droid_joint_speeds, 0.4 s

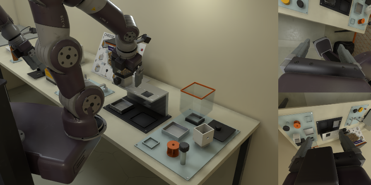R joints 32 -16 1 145 34 40 144, 299 -247 376, 40 17 -90, 29 91 30, 94. L joints 19 9 -2 132 38 45 105, 368 189 338, 17 -40 -90, -49 -83 27, 94. Torso joints 774. Base. Camera -524 -544 792, 84 25 -49, 28 -96 -2

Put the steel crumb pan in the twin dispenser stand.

[0.00, -0.01, 0.00, 0.00, 0.00, 0.00, 0.00, 0.00, 0.00, 0.00, 0.00, 0.00, 0.00, 0.00, 0.00, 0.00, 0.000, 0.082, -0.105, 0.343]
